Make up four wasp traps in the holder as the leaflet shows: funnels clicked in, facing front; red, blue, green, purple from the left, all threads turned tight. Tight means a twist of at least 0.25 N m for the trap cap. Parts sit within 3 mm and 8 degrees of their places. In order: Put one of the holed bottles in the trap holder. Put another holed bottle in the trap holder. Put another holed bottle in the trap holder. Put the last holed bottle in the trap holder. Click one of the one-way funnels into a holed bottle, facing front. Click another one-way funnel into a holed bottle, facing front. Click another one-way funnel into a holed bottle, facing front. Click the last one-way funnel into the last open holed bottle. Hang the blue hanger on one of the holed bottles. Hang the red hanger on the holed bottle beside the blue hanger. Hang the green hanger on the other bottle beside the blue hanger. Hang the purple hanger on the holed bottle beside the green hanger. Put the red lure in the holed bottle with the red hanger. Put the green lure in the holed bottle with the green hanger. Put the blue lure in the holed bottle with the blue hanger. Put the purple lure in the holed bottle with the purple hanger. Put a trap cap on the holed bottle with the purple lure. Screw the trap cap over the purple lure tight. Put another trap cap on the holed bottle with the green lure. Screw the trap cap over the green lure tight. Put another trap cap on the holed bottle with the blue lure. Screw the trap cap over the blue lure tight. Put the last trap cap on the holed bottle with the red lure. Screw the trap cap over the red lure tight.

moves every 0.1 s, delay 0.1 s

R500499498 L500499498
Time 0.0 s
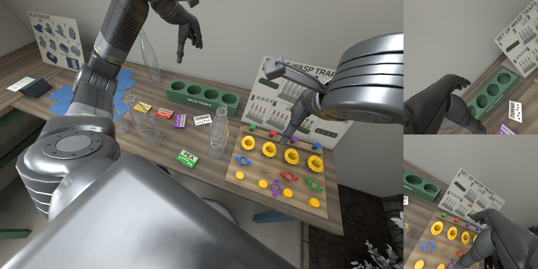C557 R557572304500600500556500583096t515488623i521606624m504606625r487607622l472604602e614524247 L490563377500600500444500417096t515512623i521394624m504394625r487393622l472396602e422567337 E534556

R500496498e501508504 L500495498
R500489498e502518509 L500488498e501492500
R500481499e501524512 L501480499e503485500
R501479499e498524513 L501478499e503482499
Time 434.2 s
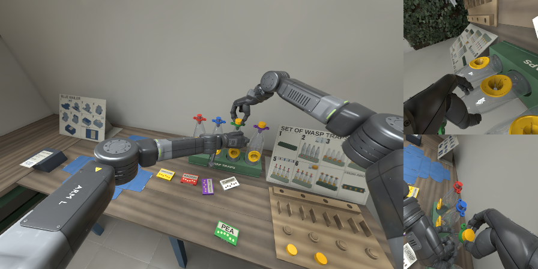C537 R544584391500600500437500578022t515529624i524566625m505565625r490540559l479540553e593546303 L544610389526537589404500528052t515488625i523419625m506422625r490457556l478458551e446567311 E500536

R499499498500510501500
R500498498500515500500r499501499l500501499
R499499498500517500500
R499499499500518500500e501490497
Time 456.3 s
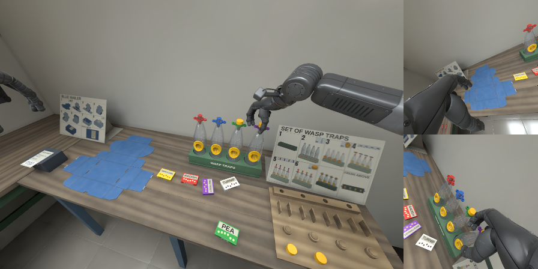C537 R553575364500600500473500596045t515517624i524577625m506577625r490540566l478539559e615536285 L392541323500600500509500400086t514504625i524403625m507403625r490460566l478461560e366547251 E500536

B484494463
B477491447
B473489437
B470488431
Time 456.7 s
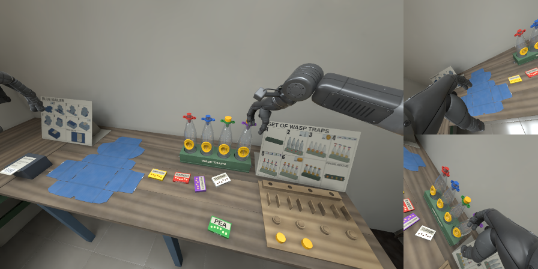C537 R554575363501600500473501596045t515517624i524577625m506577625r490540566l478539559e617536283 L392541322500600500509500400086t514504625i524403625m507403625r490460566l478461560e367547249 E500536

B470489430
B473490435
B477491445
B483493459
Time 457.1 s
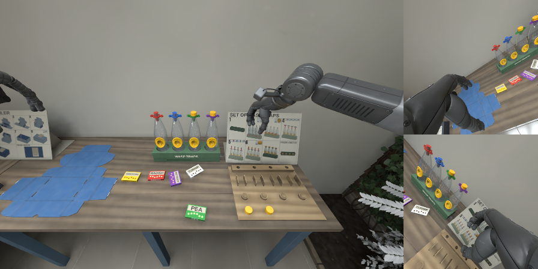C537 R553575364500600500473500596045t515517624i524577625m506577625r490540566l478539559e615536286 L392540323500600500509500400086t514504625i524403625m507403625r490460566l478461560e366547251 E500536

B490496477
hold
hold
hold
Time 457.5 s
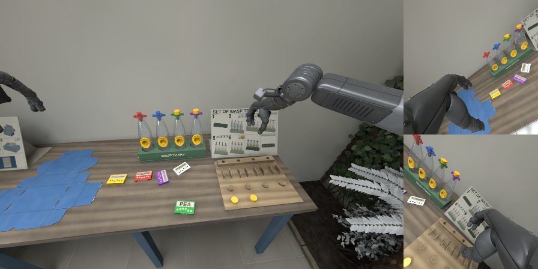C537 R553575364500600500473500596045t515517624i524577625m506577625r490540566l478539559e615536286 L392540323500600500509500400086t514504625i524403625m507403625r490460566l478461560e366547252 E500536

hold
hold
hold
hold
